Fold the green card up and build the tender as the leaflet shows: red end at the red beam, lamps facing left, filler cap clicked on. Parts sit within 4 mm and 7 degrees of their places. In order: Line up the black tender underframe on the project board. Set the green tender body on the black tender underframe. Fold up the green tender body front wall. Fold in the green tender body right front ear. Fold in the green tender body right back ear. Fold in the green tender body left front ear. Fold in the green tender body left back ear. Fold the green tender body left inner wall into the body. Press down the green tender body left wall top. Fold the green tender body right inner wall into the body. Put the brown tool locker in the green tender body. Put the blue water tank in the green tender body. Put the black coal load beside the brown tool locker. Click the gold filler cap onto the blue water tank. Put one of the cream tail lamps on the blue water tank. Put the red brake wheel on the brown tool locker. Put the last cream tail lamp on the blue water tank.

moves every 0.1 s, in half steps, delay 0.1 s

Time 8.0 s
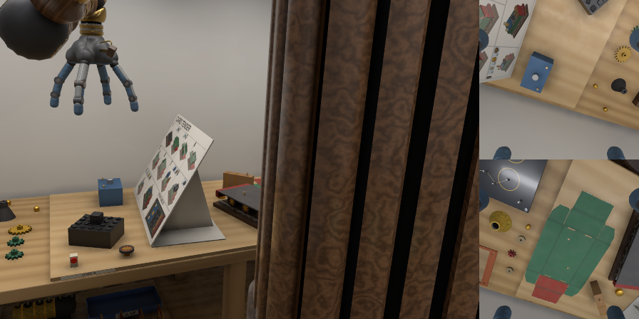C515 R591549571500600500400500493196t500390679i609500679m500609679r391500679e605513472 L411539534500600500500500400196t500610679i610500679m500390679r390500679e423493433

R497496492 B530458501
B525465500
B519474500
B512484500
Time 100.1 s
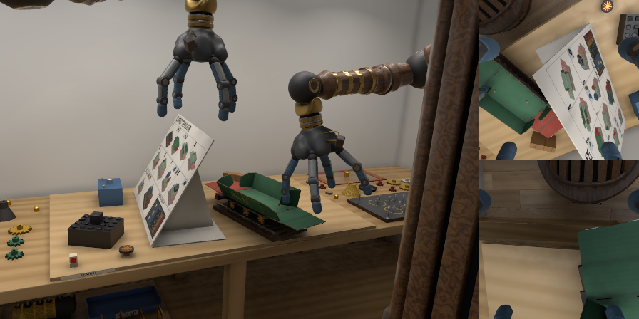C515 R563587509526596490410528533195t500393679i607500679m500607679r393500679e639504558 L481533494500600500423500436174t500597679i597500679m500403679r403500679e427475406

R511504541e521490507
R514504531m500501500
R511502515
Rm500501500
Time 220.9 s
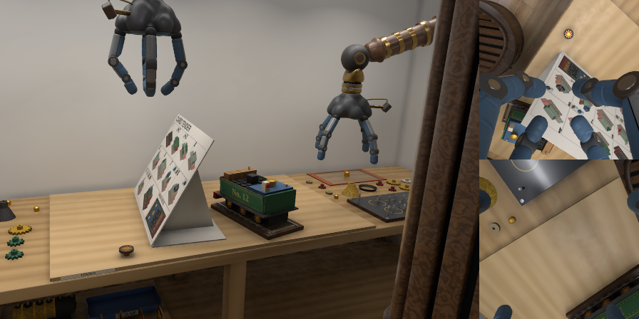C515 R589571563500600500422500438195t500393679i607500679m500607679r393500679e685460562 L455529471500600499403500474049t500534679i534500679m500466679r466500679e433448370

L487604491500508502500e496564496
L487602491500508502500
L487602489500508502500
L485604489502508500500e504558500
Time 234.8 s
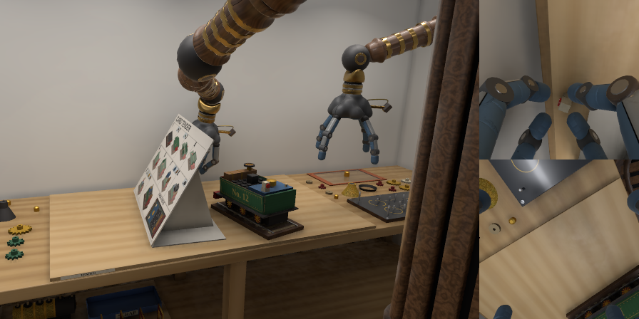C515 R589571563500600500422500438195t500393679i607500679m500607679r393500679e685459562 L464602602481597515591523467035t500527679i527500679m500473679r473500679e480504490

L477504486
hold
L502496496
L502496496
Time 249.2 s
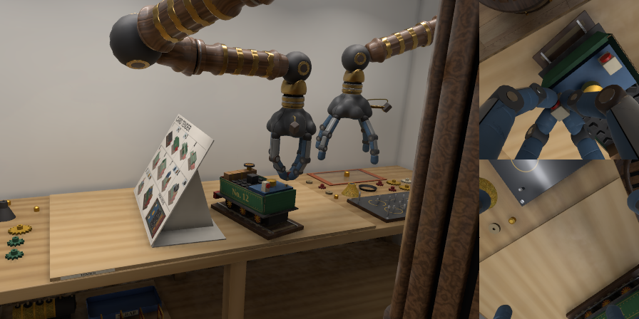C515 R589571563500600500422500438195t500393679i607500679m500607679r393500679e685460562 L541578520500600500426500433011t500515678i516500679m500485679r483501679e452497467

hold
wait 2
L500504500
L500512502500498502500
L500516500
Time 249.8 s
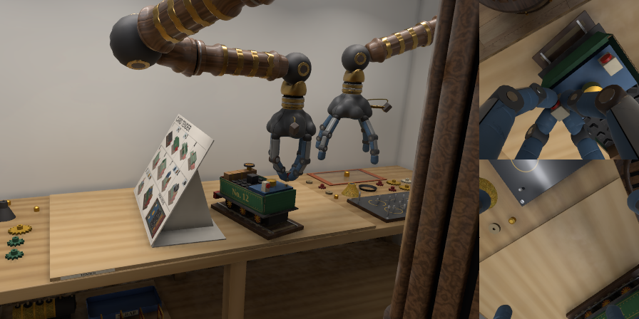C515 R589571563500600500422500438195t500393679i607500679m500607679r393500679e685460562 L541580521500600500427500432011t500515678i516500679m500485679r483501679e453497467

L500514498
L500514498
L500514498
hold
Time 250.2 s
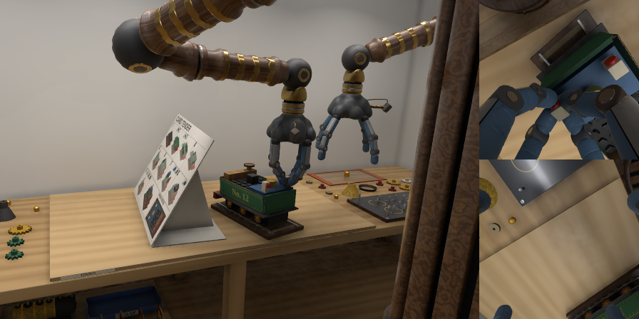C515 R589571563500600500422500438195t500393679i607500679m500607679r393500679e685460562 L541583521500600500427499432011t500515678i516500679m500485679r483501679e453499467

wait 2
Lt500494497i491501496m501508496r509499496
Lt500498499i497500499m500503499r503500499
Lt500501500i501500500m500499500r499500500
Lt500501500m500499500r499500500
Lt500502499i502500499m500498499r498500499
Lt500502500i502500500m500498500r498500500
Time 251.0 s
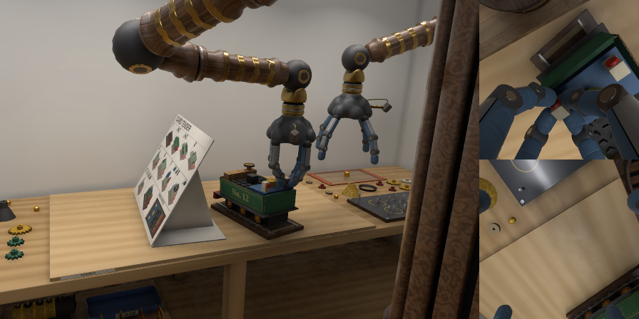C515 R589571563500600500422500438195t500393679i607500679m500607679r393500679e685460562 L541583521500600500427500432016t500518678i519500679m500483679r481501679e453499467

Lt500506500i506500500m500493500r494500500
Lt500506500i506500500m500493500r494499500
Lt500505500r496499500
hold
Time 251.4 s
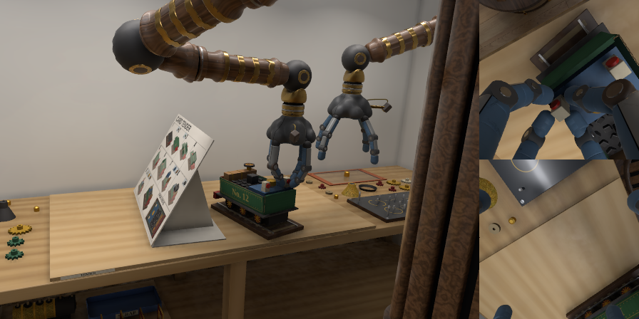C515 R589571563500600500422500438195t500393679i607500679m500607679r393500679e685460562 L541583521500600500427500432027t500524678i524500678m500477678r476500679e453499467

hold
hold
L500478498
L500458496t500503500i503500500m500496500r497500500
L502454494t500509500i509500500m500491500r491500500
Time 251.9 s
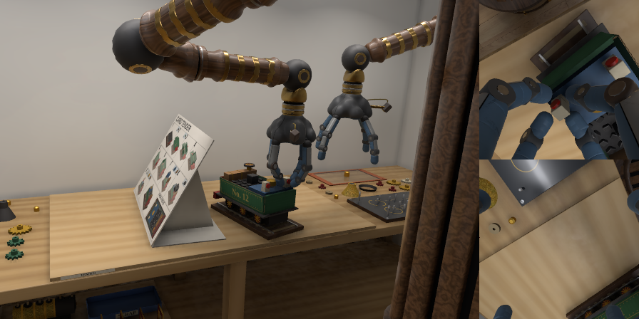C515 R589571563500600500422500438195t500393679i607500679m500607679r393500679e685460562 L541580521499600500427500432029t500525679i525500679m500476678r475500679e453497467

L503458492t500514500i514500500m500486500r486500500
L503466488t500517500i517500500m500483500r483500500
L505472488t500518500i518500500m500481500r481500500e496484506
L505478488t500518500i519500500m500481500r481500500
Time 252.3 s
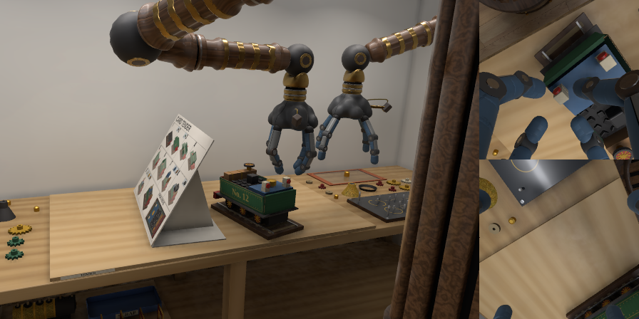C515 R589571563500600500422500438195t500393679i607500679m500607679r393500679e685460562 L541572519500600500427500432061t500541679i540500678m500460678r461500678e452494468

L505478488t500518500i519500500m500481500r481500500
L505478486i514500500m500486500r486500500
L505480486t500507500
L505480486
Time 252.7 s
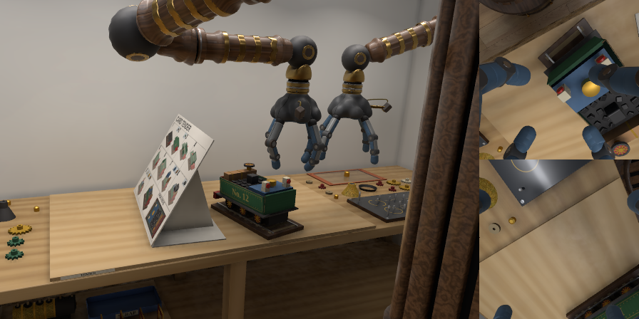C515 R589571563500600500422500438195t500393679i607500679m500607679r393500679e685460562 L543567517499600500427500432102t500561679i560500679m500440678r440500679e451492468

L505478486
L505478486
L505480486
L505480488
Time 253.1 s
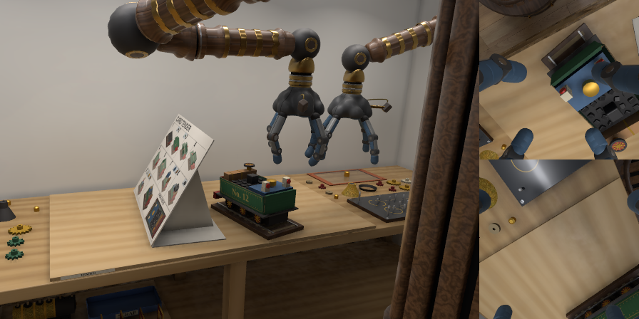C515 R589571563500600500422500438195t500393679i607500679m500607679r393500679e685460562 L544562514499600500427500432105t500562679i562500678m500438678r438500679e451491468

L505480488
L507480485
L507478485
L505478486
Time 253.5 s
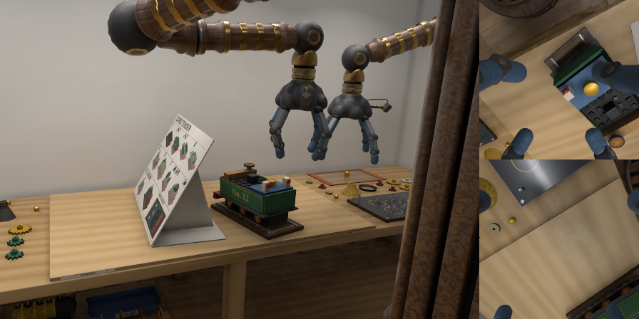C515 R589571563500600500422500438195t500393679i607500679m500607679r393500679e685460562 L545559512500600500427500432105t500562679i562500678m500438678r438500679e451490469

L505480486
L505480486
L505478486e498484504
L503478486
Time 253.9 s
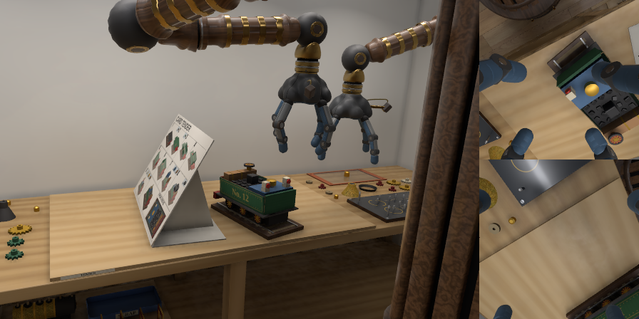C515 R589571563500600500422500438195t500393679i607500679m500607679r393500679e685460562 L546553509500600500427500432105t500562679i562500678m500438678r438500679e450487470

L503480488
L503488492
L502496496
hold
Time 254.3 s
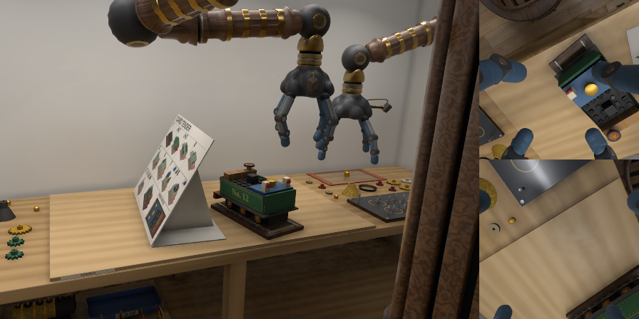C515 R589571563500600500422500438195t500393679i607500679m500607679r393500679e685460562 L547551507499600500427500432105t500562679i562500678m500438678r438500679e450486470

hold
hold
hold
hold
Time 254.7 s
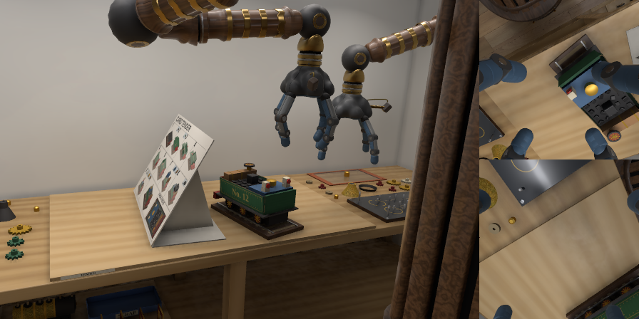C515 R589571563500600500422500438195t500393679i607500679m500607679r393500679e685460562 L547551507500600500427500432105t500562679i562500678m500438678r438500679e450486470

hold
hold
hold
hold
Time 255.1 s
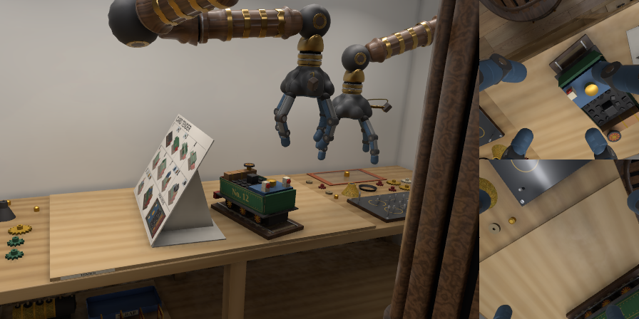C515 R589571563500600500422500438195t500393679i607500679m500607679r393500679e685460562 L547551507500600500427500432105t500562679i562500678m500438678r438500679e450486470

done
